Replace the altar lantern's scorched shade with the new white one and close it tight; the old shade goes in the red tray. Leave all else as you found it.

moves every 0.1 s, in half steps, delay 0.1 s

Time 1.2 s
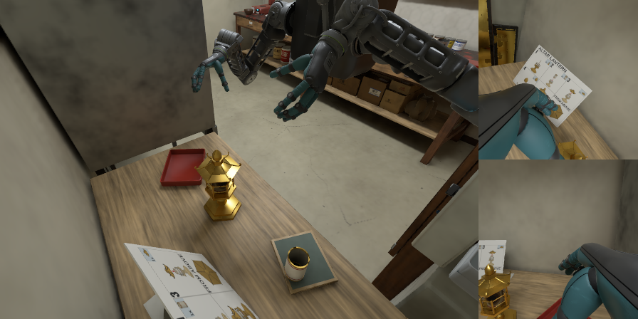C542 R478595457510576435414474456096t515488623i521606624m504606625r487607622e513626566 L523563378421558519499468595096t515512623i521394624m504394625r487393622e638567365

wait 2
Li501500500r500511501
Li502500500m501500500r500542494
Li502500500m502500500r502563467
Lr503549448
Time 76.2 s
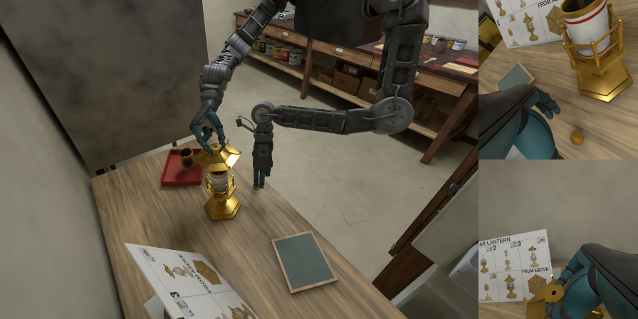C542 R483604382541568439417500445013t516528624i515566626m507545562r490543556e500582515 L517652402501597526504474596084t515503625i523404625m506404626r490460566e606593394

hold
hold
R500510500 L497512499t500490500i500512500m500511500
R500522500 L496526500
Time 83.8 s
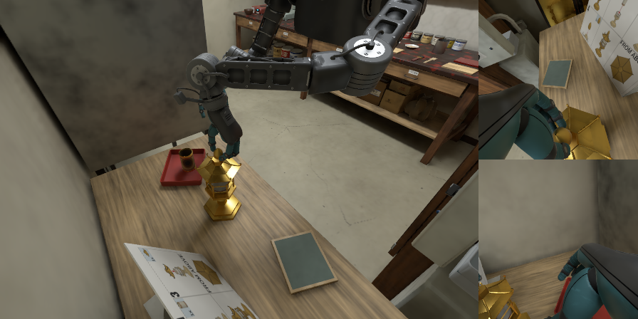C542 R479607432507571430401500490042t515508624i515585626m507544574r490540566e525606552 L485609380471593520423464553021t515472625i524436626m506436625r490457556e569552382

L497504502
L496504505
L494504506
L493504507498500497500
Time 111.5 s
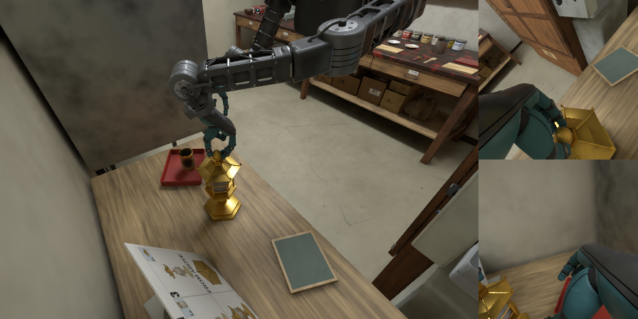C542 R479607432507571429400500490042t515508624i515585626m507544574r490540566e525606552 L484611382475597495406474477021t516472624i524436626m506437625r490457555e557544390

hold
L499500498t500494498i499503499m500503499
L497500499498494501500t501500500i500499500m500501500
L497500499498476501500t500502500i500498500m500498500
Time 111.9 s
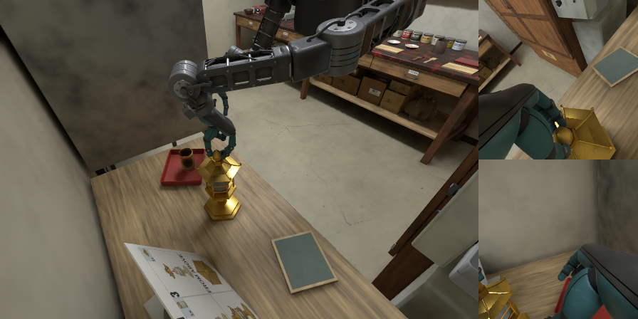C542 R479607432507571429400500490042t515508624i515585626m507544574r490540566e525606552 L484611381475597494406474477022t515472624i524435626m506436625r490457555e557544391

L498500501498454501500t500504500i500496500m500496500
L498500501500426500500t500506500i500494500m500494500r500501503
L499502503500402500500t500503500m500495500r500502506
L498502501500390500500i499498500r500503506e523512481
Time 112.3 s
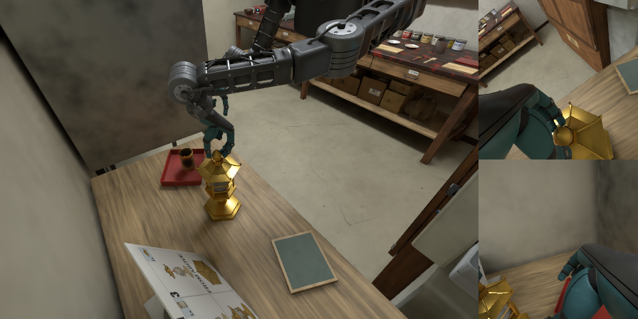C542 R479607432507571430400500490042t515508624i515585626m507544574r490540566e525606552 L483610381479597484423474442032t515477624i524429626m506431625r490458557e557545391

L498502501498386501500r500501506
L496500500498386501500r500500505
L496500500500386500500i500501500e552510458
L496500498501386502500
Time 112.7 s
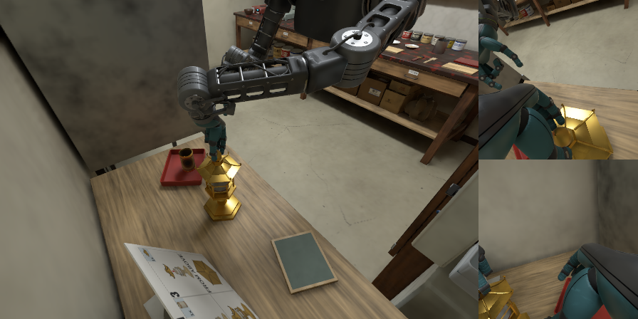C542 R479607432507571429401500490042t515508624i515585626m507544574r490540566e525606552 L483610381497596474489473404034t515477624i523428626m506429625r490460565e563549386

L496500498499388503500
L497502499499388503500
L496500498499388503500e553498464
L497500495501390502500
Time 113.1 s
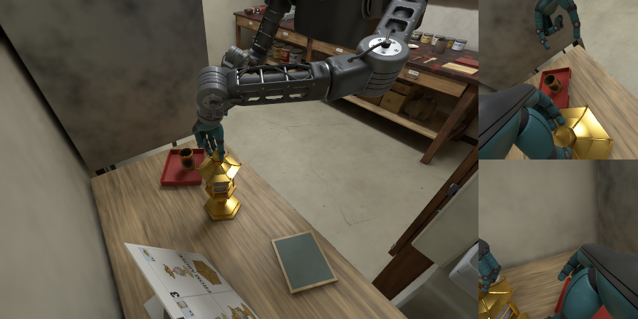C542 R479607432507571430401500490042t515508624i515585626m507544574r490540566e525606552 L484611381517596480562474426033t515477624i524429626m506429625r490459566e574551377

L497498495501394502500
L499500498500396500500
L499500498498396501500
L500498496499394503500
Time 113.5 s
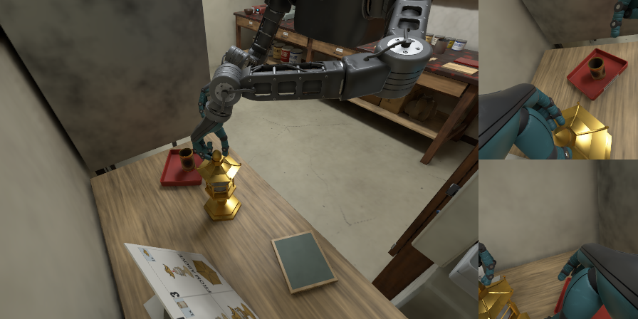C542 R479607432507571430401500490042t515508624i515585626m507544574r490540566e525606552 L484611381527596497596473490033t515477624i524429626m506429625r490459566e582549373

L501498497499394503500
L502500496501392502500
L501500497500388500500
L502500499500386500500e467504518
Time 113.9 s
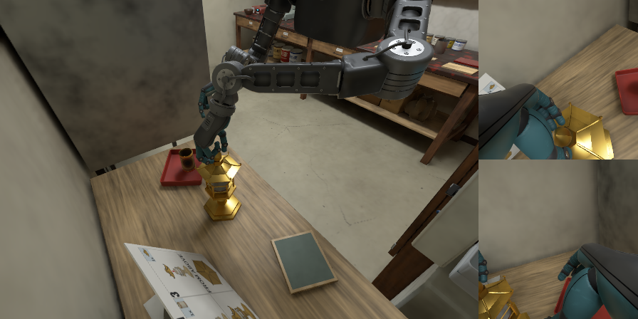C542 R479607432507571430400500490042t515508624i515585626m507544574r490540566e525606552 L484611381520597516576474559033t515477624i524429626m506429625r490459566e583550372

L502500499498386501500
L504500500498386501500
L506500501500386500500e455512533
L504500502500386500500
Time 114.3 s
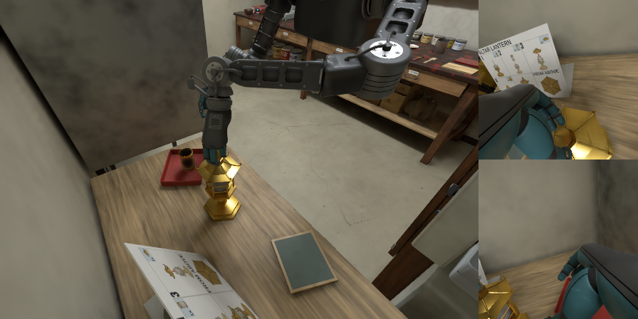C542 R479607432507571430400500490042t515508624i515585626m507544574r490540566e525606552 L484611381502597526509474596033t515477624i524429626m506429625r490459566e576552377

L504500502500386500500
L505502504499410498500
L504502502499454498500
hold
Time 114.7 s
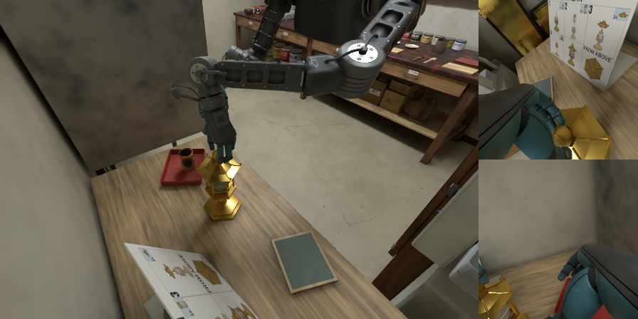C542 R479607432507571430400500490042t515508624i515585626m507544574r490540566e525606552 L484610381485597521445474579033t515477624i524429626m506429625r490459566e568555384

hold
L498500501
Lt500495500i500507500m500505500
L500500500500502500500
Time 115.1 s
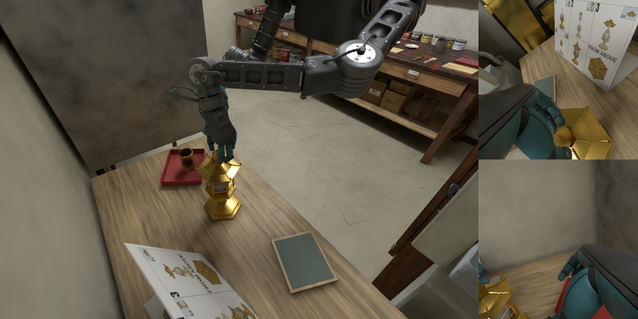C542 R479607432507571429400500490042t515508624i515585626m507544574r490540566e525606552 L484611381485597521444474579033t515477624i524429626m506429625r490459566e567555385

L500500500500504500500i500505499m500505500
L498500501t499496500i500501499m500500499
L498500501502510499500t499496500m500499500e504492495
L499498498502522499500t500496500
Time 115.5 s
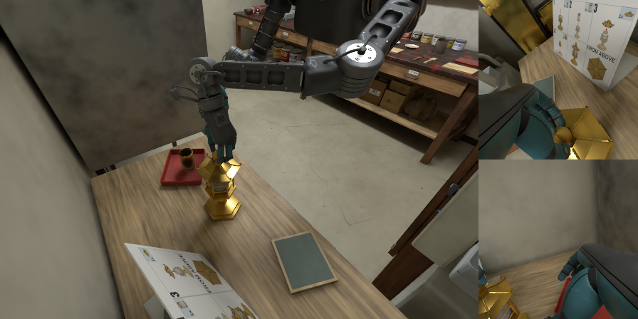C542 R479607432507571430400500490042t515508624i515585626m507544574r490540566e525606552 L484611381485597521445474580024t515472624i524432626m506432625r490459566e567555385

L498498497500548500500t500498499i499505499m500504499
L495500496501578502500t501493498i499507499m500506499r500500498
L496500498500598500500r500500497e543486464
L494498499500606500500t500492498m500504499r500500497
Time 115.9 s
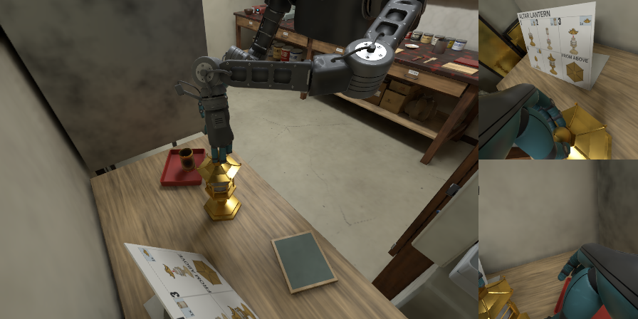C542 R479607432507571430400500490042t515508624i515585626m507544574r490540566e525606552 L484611381496596526483474595022t516471624i524435625m506434625r490459565e570554381

L493500500500608500500t500491498r500500497
L494500501502608499500r500500497
L496500500502606499500r500500497e533488477
L497500502503606501500t500489497i499504499m500504499r500499497
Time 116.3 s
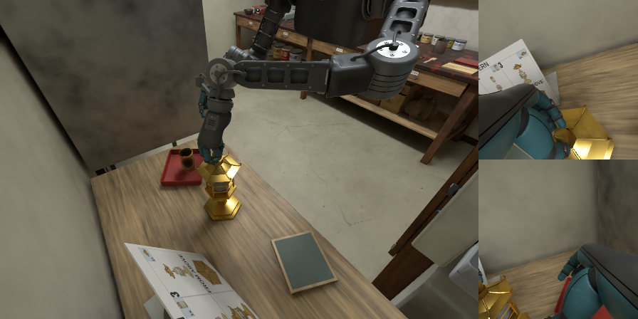C542 R479607432507571429401500490042t515508624i515585626m507544574r490540566e525606552 L484611381515596521554474580021t515471624i524435626m506434625r490459561e578551375

L497500502501606502500t500487496i499505498m500504498r500499497
L498500504500608500500t500486496
L498500504502608499500m500504498r500499498
L498500504502606499500t500487496
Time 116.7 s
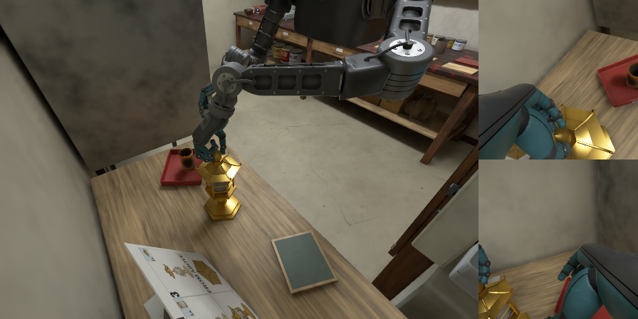C542 R479607432507571430400500490042t515508624i515585626m507544574r490540566e525606552 L484611381526596505594474520021t516471624i523436625m506435625r490458557e583550372

L499500503502606499500r500499499e482498509
L500500504502608499500
L500500504502598499500
L500500504502580499500
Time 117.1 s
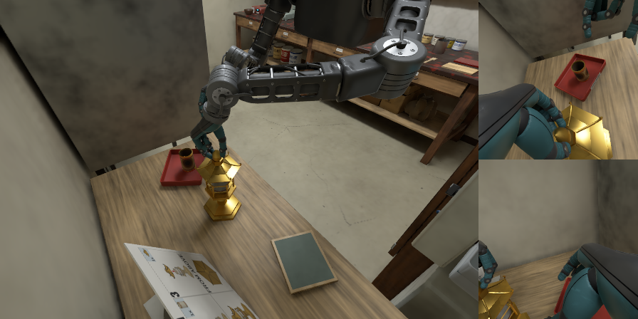C542 R479607432507571430400500490042t515508624i515585626m507544574r490540566e525605552 L484611381522597486582474449021t516471624i523436625m506435625r490457556e580550374

L500500504502566499500
L500500504502560499500
L500500504501560497500t498487497
L502500503501560497500
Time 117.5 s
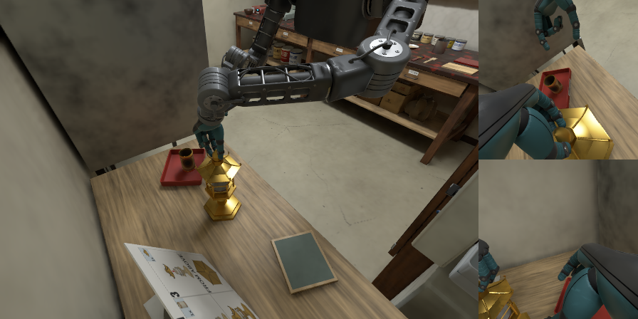C542 R479607432507571430400500490042t515508624i515585626m507544574r490540566e525605552 L484611381513597478550474417021t517471624i524435625m506435625r490457556e575551377

L502500503502560499500
L502500503502560499500
L502500503501560497500e467486523
L502500503499562498500t497488496
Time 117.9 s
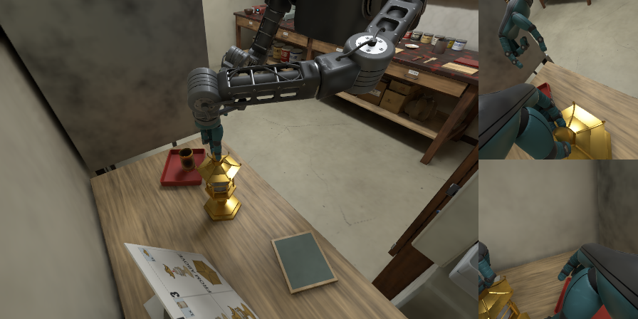C542 R479607432507571429400500490042t515508624i515585626m507544574r490540566e525605552 L484611381502597474511474404021t517471624i524435625m506435625r490457556e569551381

L502500503499548498500
L500500504501524497500
L500500504501508497500
L500500500500496500500t495488496i500506499m501504499
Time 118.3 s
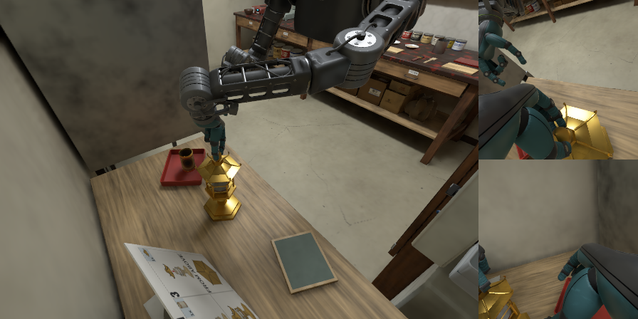C542 R479607432507571429400500490042t515508624i515585626m507544574r490540566e525606552 L484611381495597474485474405021t518471624i523435625m506435625r490457556e564549385

hold
L500500500500498500500
hold
hold
L501500502500514500500t494485495i499507498m500506498
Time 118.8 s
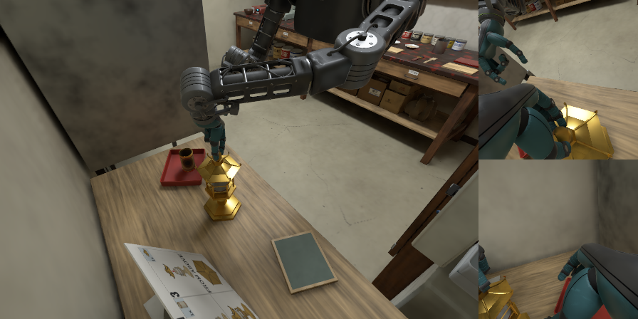C542 R479607432507571429400500490042t515508624i515585626m507544574r490540566e525606552 L484611381495597474487474404021t517470624i524435625m506434625r490457556e565549384

L501500502500530500500t495479493i498510497m500509497
L501500502499538498500
L501500502499538498500t496478492m500510496
L501500502499536498500
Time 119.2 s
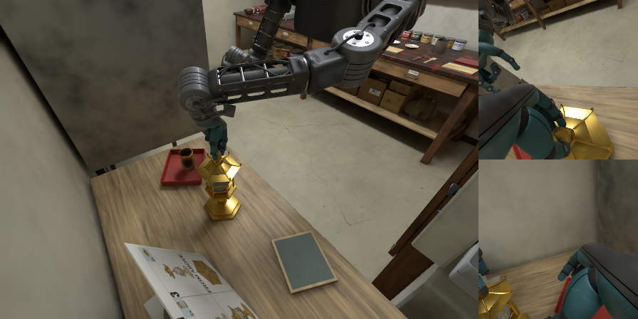C542 R479607432507571429400500490042t515508624i515585626m507544574r490540566e525606552 L484611381491597476472474408020t516470624i524435625m506434625r490457556e563548386

L501500502500536500500
L501500502500538500500
L501500502500536500500
L499498503499522498500
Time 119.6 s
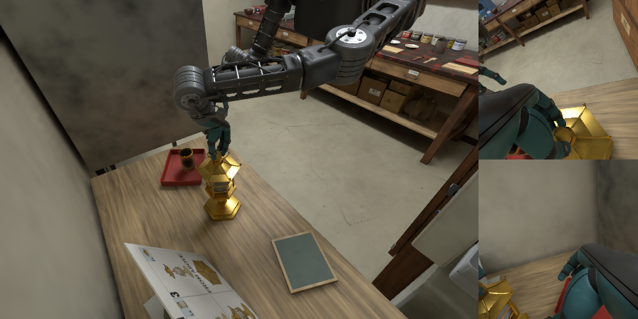C542 R479607432507571429400500490042t515508624i515585626m507544574r490540566e525606552 L484611381485597479450474418020t517470624i524435625m506434625r490457556e561548388

L499498503499510498500
L500500500500500500500t493479492
hold
hold
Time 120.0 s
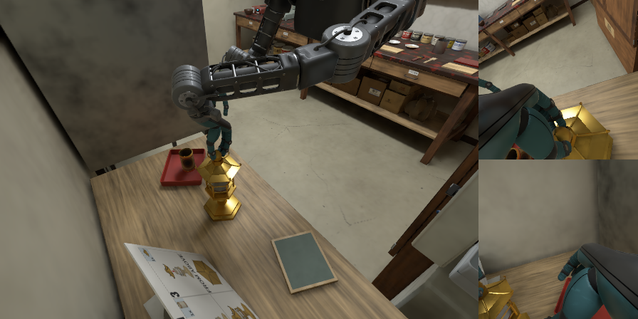C542 R479607432507571429400500490042t515508624i515585626m507544574r490540566e525606552 L484611381483597480442474423020t518470624i524435625m506434625r490457556e559548389

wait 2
Lt495482494i499509498m500509497
Lt496491498i500504499m500504499
Lt500501500i500499500m500499500
Lt500503500i500497500m500497500
Lt500504500i500496500m500495500
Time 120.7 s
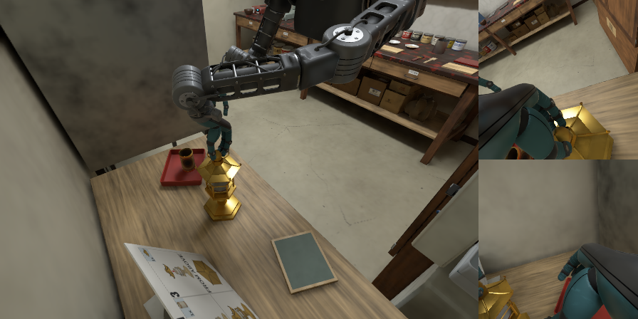C542 R479607432507571429400500490042t515508624i515585626m507544574r490540566e525606552 L484611381483597480443474422023t518472624i524434625m505434625r490457556e560548389

L500498500t498513500i500487500m500487500r500501503
L500486500t498524500i500477500m501477500r500501505
L502470499t498521500m501482500r500501505
L509446504r500501505
